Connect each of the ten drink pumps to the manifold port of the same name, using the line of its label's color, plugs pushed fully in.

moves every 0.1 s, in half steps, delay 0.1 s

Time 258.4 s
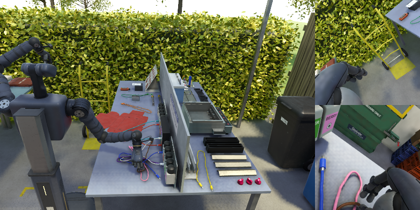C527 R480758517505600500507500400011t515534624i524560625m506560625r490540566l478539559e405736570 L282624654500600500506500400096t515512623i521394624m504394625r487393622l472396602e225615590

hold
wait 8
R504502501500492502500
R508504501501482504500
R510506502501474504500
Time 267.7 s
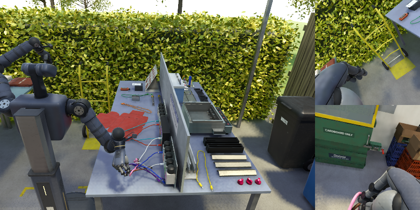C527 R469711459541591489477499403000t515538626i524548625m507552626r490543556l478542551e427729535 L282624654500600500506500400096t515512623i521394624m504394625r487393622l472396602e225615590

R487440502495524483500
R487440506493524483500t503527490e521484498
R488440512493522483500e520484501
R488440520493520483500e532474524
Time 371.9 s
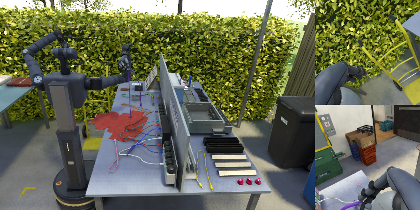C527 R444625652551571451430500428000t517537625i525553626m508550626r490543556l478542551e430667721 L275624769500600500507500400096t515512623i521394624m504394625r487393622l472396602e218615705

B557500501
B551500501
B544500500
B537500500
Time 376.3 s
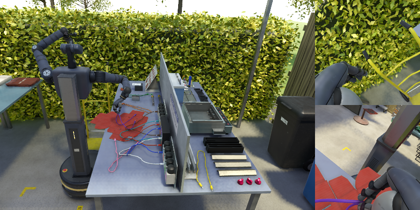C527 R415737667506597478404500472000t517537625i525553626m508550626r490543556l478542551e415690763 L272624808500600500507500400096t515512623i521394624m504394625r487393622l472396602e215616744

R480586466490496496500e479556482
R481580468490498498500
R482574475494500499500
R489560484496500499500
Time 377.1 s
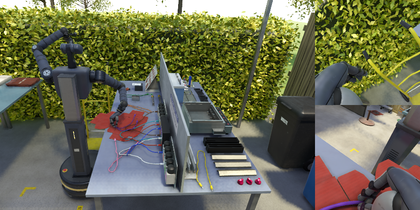C527 R409766657509595470405500470000t517537625i525552626m508550626r490543556l478542551e409707756 L272624808500600500507500400096t515512623i521394624m504394625r487393622l472396602e215615744

hold
hold
Rt500517493i497493497m498495496r500499502l500499501
Rt499503497i499506500m499506498r500498506l501499503
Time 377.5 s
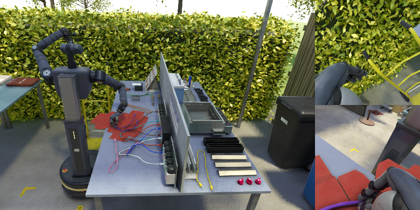C527 R409766657510595470405500470000t517537625i525552626m508550626r490543556l478542551e409707756 L272624808500600500507500400096t515512623i521394624m504394625r487393622l472396602e215615744

Rt498493499i500511499m499513500l501497506
Rt498491500i500513500m499514501r500499508l501498507
Rt498489500i499511498m499511501
R500500500t498490501i499507499r500499503
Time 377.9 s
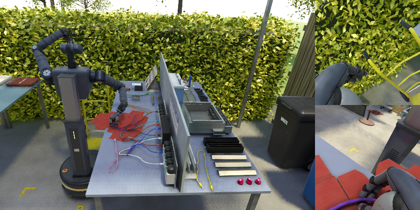C527 R409766657509595470405500470011t516535624i525562626m507560625r490541562l479539556e409707756 L272624808500600500507500400096t515512623i521394624m504394625r487393622l472396602e215615744

Rt498491501i499501500m500504501r500500501l500500501
Rt498493501i500498501
Rt500502500i500501500m501500500
R502498500t501509498i500499499m500497499r500500498l500501499
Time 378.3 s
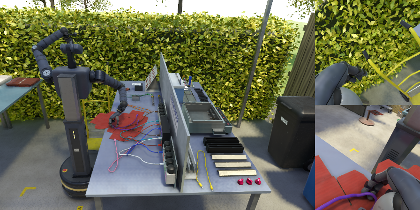C527 R409766657509595470405500470023t515528624i523567626m506566625r490540566l479539559e409708756 L272624808500600500507500400096t515512623i521394624m504394625r487393622l472396602e215615744

R502474500500498500500t501514497i500497499m500494498r500500497l501500497
R506448503500496500500t501513497
R526436513496488497500i499496499r500500497l501501497
R549436521494478497500t499489503i500500501m500504502r500500502l500500502
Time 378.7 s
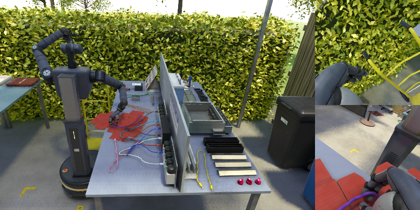C527 R410760657510595471405500468008t516540622i523565625m506561623r490540563l479539557e410705758 L272624808500600500507500400096t515512623i521394624m504394625r487393622l472396602e215615744

R564442527492472497500r500500502l500500502
R574448531493468495500
R577452534493466495500r500500502l500500502
R576454531491466494500
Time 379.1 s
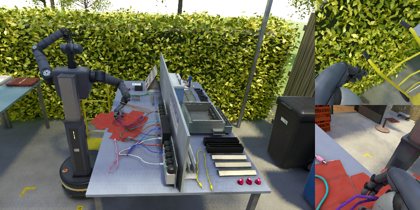C527 R423747663519593469413501450019t515530624i523565626m506565625r490540564l479539558e404700765 L272624808500600500507500400096t515512623i521394624m504394625r487393622l472396602e215615744

R567460526493470495500
R551468521494476497500i501500500
R528482513
R508494503498496498500
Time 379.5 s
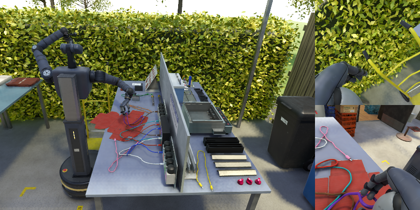C527 R436739669528591469425500434021t515529625i524565626m506565625r490540566l479539560e398698769 L272624808500600500507500400096t515512623i521394624m504394625r487393622l472396602e215615744

Ri500499499
R500502498500500500500
hold
R500500500i499500500
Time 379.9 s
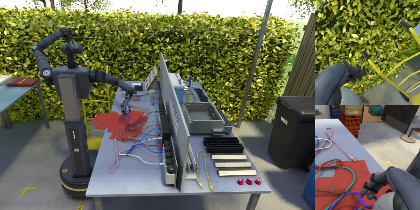C527 R439737670529590469428500431021t515529625i524565625m506565625r490540566l479539560e397698769 L272624808500600500507500400096t515512623i521394624m504394625r487393622l472396602e215615744

hold
hold
hold
Ri500499500
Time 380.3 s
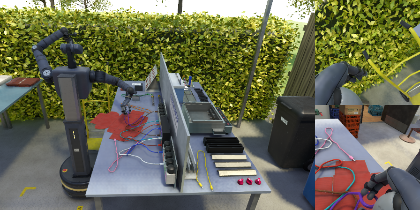C527 R439737670529591469428500431021t515529625i523565625m506565625r490540566l479539560e397698769 L272624808500600500507500400096t515512623i521394624m504394625r487393622l472396602e215615744

hold
hold
hold
hold
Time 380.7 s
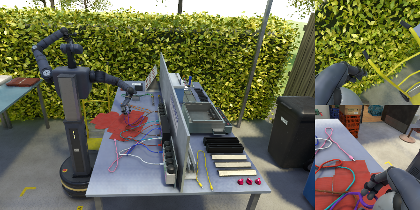C527 R439737670529591469428500431021t515529625i524565625m506565625r490540566l479539560e397698769 L272624808500600500507500400096t515512623i521394624m504394625r487393622l472396602e215615744

R485506479504506503500t500497500i500503501m500503500
R469514458505514505500t500488500i500513500m500511500e539512476
R461518444507518505500t500481500i500523500m500519500e553516467
R458520440509520506500i500523498
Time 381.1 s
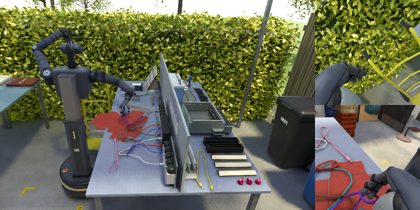C527 R435739665526592470424500435028t515526625i524569626m506568625r490540566l479539560e401699766 L272624808500600500507500400096t515512623i521394624m504394625r487393622l472396602e215615744

R453524445507520505500i499517498
R452530451506520503500i500504500
R450534459504520503500i500495501
R451536465504520503500i501492501
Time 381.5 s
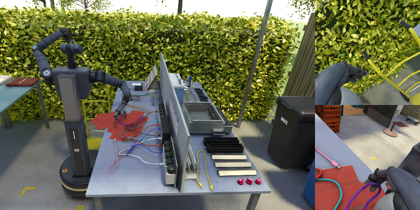C527 R426744654519594472416500445062t515510625i523592624m506584625r490540566l479539560e414701758 L272624808500600500507500400096t515512623i521394624m504394625r487393622l472396602e215615744

R451538465502520502500
R453538465502518502500
R462532471502514500500e494544464
R468528476502512500500e426606459
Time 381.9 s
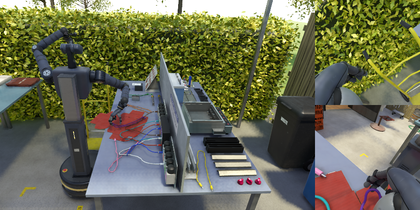C527 R414753645513595471408500460060t515509625i524585625m506584625r490540566l479539560e421705749 L272624808500600500507500400096t515512623i521394624m504394625r487393622l472396602e215615744

R467526478500510502500e382634445
R466526476500508502500e383612435
R479502480502506500500e432564446
R502464490502504500500e493520468
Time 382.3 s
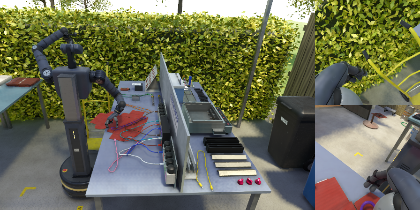C527 R407760639510595470405500467060t515509625i524584625m506584625r490540566l479539560e400729738 L272624808500600500507500400096t515512623i521394624m504394625r487393622l472396602e215616744

R524440500500498500500e525496486
R539434509498492500500e527490495
R546436514498486500500e522490500
R550440515496482497500e518492503
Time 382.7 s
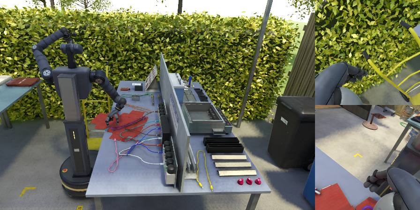C527 R411749639510595470406500466060t515509625i524584625m506584625r490540566l479539560e402730733 L272624808500600500507500400096t515512623i521394624m504394625r487393622l472396602e215615744

R548448515496480497500e513492504
R544454514498482500500e512492502
R531470509498488500500
R514488502
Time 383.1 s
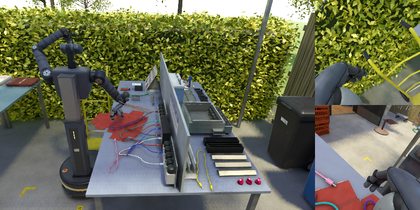C527 R420738642515594470411500455060t515509625i524584625m506584625r490540566l479539560e405728734 L272624808500600500507500400096t515512623i521394624m504394625r487393622l472396602e215615744

R502498500
hold
hold
hold
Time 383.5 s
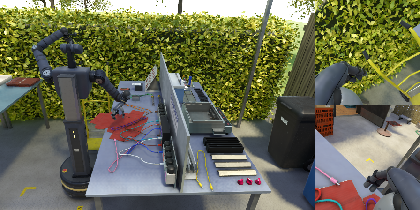C527 R423735643516594470412500452060t515509625i524584625m506584625r490540566l479539560e406728734 L272624808500600500507500400096t515512623i521394624m504394625r487393622l472396602e215615744

hold
Rt500497500i498504501m500494498
Rt500490501i496511501m499478488
Rt500483500i494517500m499462467
Rt500482498i494516498m500467459
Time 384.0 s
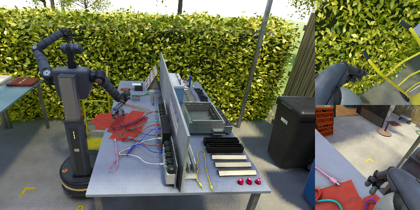C527 R423735643516594470412500452061t515506625i522589626m506576622r490540566l479539560e406728734 L272624808500600500507500400096t515512623i521394624m504394625r487393622l472396602e215615744

Ri495510497m501482466
Rm501496480
Rm500499491
Rm500500495
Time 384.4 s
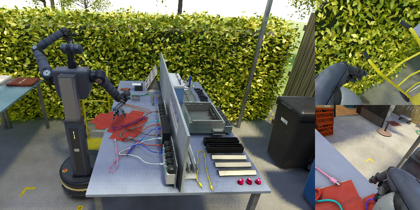C527 R423735643516594470412500452069t515489623i516603625m506544579r490540566l479539560e406728734 L272624808500600500507500400096t515512623i521394624m504394625r487393622l472396602e215615744

hold
B501500500
B510500500
B524500500
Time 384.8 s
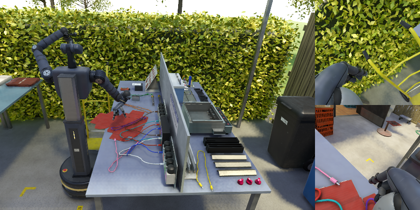C527 R423735643516594470412500452069t515488623i516601625m506544574r490540566l479539560e405728734 L272624808500600500507500400096t515512623i521394624m504394625r487393622l472396602e215615744

B539500500
B549500500
B553500500
B552500500
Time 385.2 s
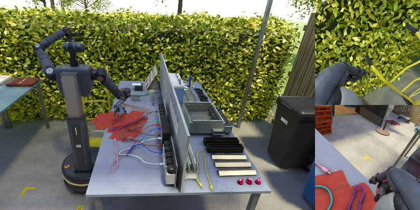C527 R422735658516594470412500452069t515488623i516601625m506544574r490540566l479539560e405728749 L271624823500600500507500400096t515512623i521394624m504394625r487393622l472396602e214615760

B546500499
B535500499
B519500500
hold
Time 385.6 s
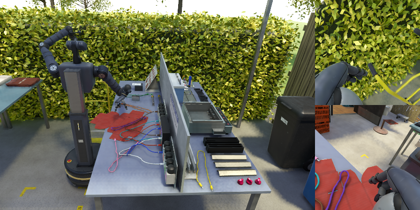C527 R421735679516594470412500452069t515488623i516601625m506544574r490540566l479539560e403728769 L270624845500600500507500400096t515512623i521394624m504394625r487393622l472396602e213615780

hold
hold
hold
hold
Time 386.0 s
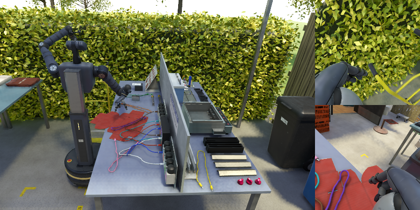C527 R421735679516594470412500452069t515488623i516601625m506544574r490540566l479539560e403728771 L270623843500600500507500400096t515512623i521394624m504394625r487393622l472396602e213615781

hold
R512498522498490498500t500504501i499499500
R525498545496478497500t500515501i499491500
R533496565497470495500t500516501i499490500
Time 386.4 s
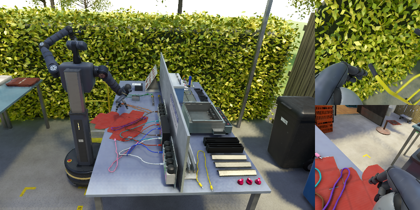C527 R422735682518594470414500449068t515489623i515601625m506544574r490540566l479539560e401728772 L270624845500600500507500400096t515512623i521394624m504394625r487393622l472396602e212615781

R539496578495466495500t500513500i500492499
R540496582495464493500t500512500i500491499e434476566
R543496581495464493500t500514500i500489500e437472560 L500500500
R543496579495464493500t500514500i500487500
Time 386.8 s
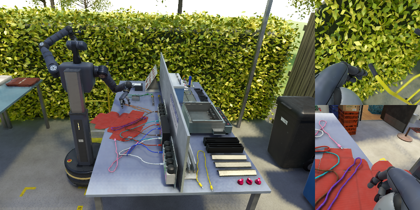C527 R431734701530592473432501427042t515508624i515587625m506544574r490540566l479539560e387725785 L270624845500600500507500400096t515512623i521394624m504394625r487393622l472396602e212615781

R543496577495464495500t500511500i500488500
R543496581497464495500t500509500i500488500
R542498584497464493500t500508500i500488500e436498505
R537500590497464493500t500508500i500495500e434506493
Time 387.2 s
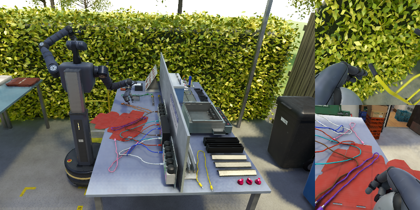C527 R441733719540589480454500411020t515522624i515572625m506544574r490540566l479539560e373722792 L270624845500600500507500400096t515512623i521394624m504394625r487393622l472396602e213615781

R534502593497466493500t500503500i500495500e440502496
R530502597499468492500i500499500e447496499
R526502598501470492500t501503499i501493499r500500499l500500499e457514478
R526504598501470494500t500502500i500498500r499500500l501500500e474534453
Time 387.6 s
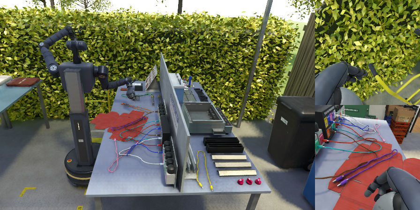C527 R449733741549587490478501402013t515527624i515567626m506544574r490540566l479539560e360722791 L270624845500600500507500400096t515512623i521394624m504394625r487393622l472396602e212615781

R526506598501470494500t501506499i501494499r500500499l500500499e490542441
R526506598501472494500t500500501i500501500r500500501l500500501e506542442
R528506596501472494500t500499500e522538443
R528504598501470494500e536534445
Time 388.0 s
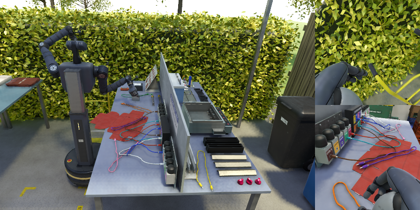C527 R454734764554584501500501400007t515531624i516563625m506544574r490540566l479539559e357730780 L270624845500600500507500400096t515512623i521394624m504394625r487393622l472396602e213615781

R528504598501470494500e545530451
R528504596501470494500e557526455
R526506596501470496500e553516473
R524510598501472496500e535500500
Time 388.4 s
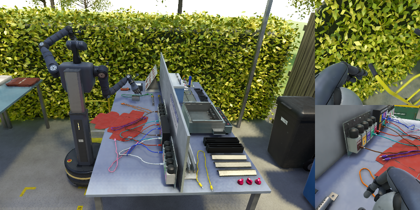C527 R459734784556582512520500402010t515529624i516564625m506544574r490540566l479539560e366737770 L270624845500600500507500400096t515512623i521394624m504394625r487393622l472396602e212615781

R523514599501476496500e521492518
R519518601501478496500e518488525
R515522600502480498500e516486527
R515524598502480498500
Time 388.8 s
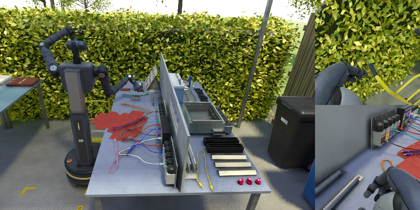C527 R464739809555580523540499408010t515529624i516564625m506544574r490540566l479539560e372735773 L270624845500600500507500400096t515512623i521394624m504394625r487393622l472396602e212615781

R515524598502482498500
R515524600502482498500e544486518
R513524598502480498500e566488503
R515530590502482498500e569484502
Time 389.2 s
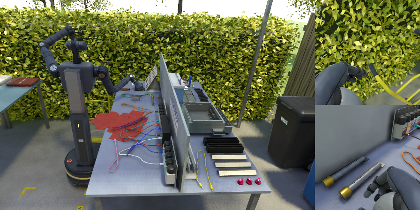C527 R466744832552579531552500415010t515529624i516564625m506544574r490540566l479539560e378732779 L270624845500600500507500400096t515512623i521394624m504394625r487393622l472396602e212615781

R514536582502484498500e548478516
R511544567502488500500e526478523
R506550556502490500500
R507548544500492500500
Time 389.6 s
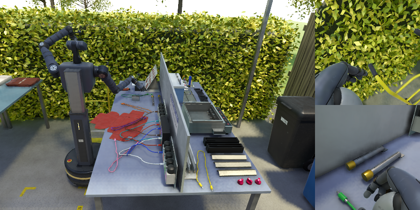C527 R468752848549579537560500420010t515529624i516564625m506544574r490540566l479539560e388727782 L270624845500600500507500400096t515512623i521394624m504394625r487393622l472396602e212615781

R506544534500494500500
R505526519
R501508504
hold
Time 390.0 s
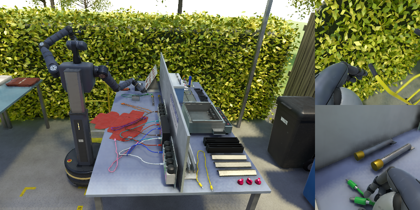C527 R469761856548579539564499423010t515529624i516564625m506544574r490540566l479539560e391723786 L270624845500600500507500400096t515512623i521394624m504394625r487393622l472396602e212615781

hold
hold
hold
R507504497495496495500
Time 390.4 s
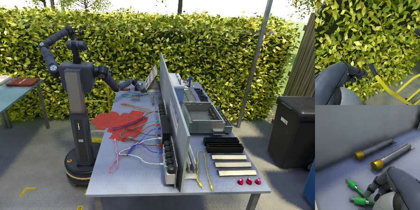C527 R469761856548579539564500423010t515529624i516564625m506544574r490540566l479539560e391723786 L270624845500600500507500400096t515512623i521394624m504394625r487393622l472396602e212615781

R511508496490494490500
R513510494486494487500
R515514495484492487500
R511518496489494492500
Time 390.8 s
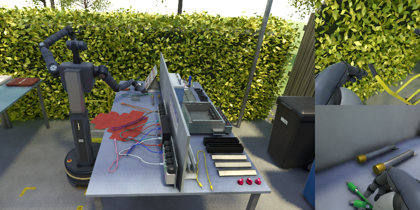C527 R471763855552578535567488426010t515529624i516564625m506544574r490540566l479539560e392723786 L270624845500600500507500400096t515512623i521394624m504394625r487393622l472396602e212615781

R505520497
R500522498
R500520500
R500512500
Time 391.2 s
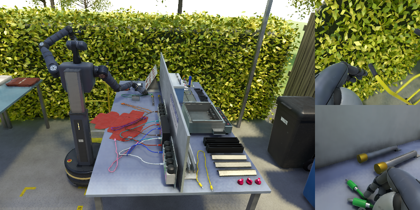C527 R473767854553578533568484428010t515529624i516564625m506544574r490540566l479539560e393723786 L270624845500600500507500400096t515512623i521394624m504394625r487393622l472396602e212615781

R500508500498500500500
hold
Rt497498501i499501500
hold
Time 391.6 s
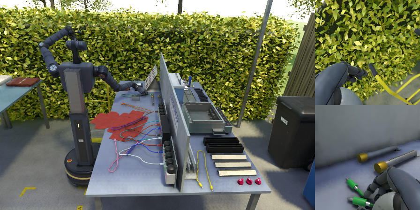C527 R473767854554578533568484428008t517530624i516564625m506544574r490540566l479539560e394722786 L269624844500600500507500400096t515512623i521394624m504394625r487393622l472396602e212615781

Rt496497501
R500508498
Rt496496501i500501501
Rt495496501
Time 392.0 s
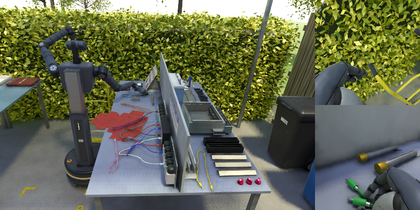C527 R473767854554577533568484428009t517530624i515565625m506544574r490540566l479539560e394722786 L269624844500600500507500400096t515512623i521394624m504394625r487393622l472396602e212615781

hold
Rt494496501
Rt496502500i500494499
Rt498505500i501493500
